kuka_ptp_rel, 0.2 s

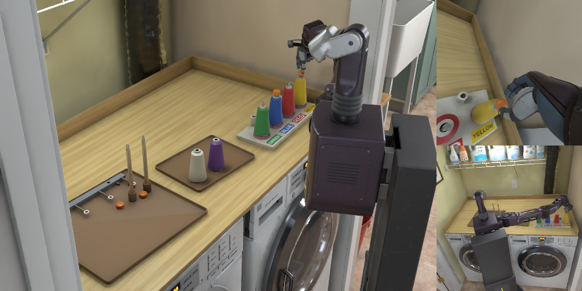R joints 82 102 -83 43 79 -55 22, 185 -802 168, 0 0 -100, 25 -97 0, 26, tips 12 20 104, 20 59 105, 5 59 105, -8 34 54, -18 33 49. Torso joints 829. Base. Camera 107 1213 1054, 16 -84 -52, -98 -19 0

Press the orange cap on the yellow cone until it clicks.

PTP_REL {A1 0.01, A2 -0.02, A3 -0.39, A4 -0.02, A5 0.24, A6 0.26, A7 0.06}
GRIP(27.6)
SET_little({little_x -0.4, little_y -0.1, little_z 0.9})
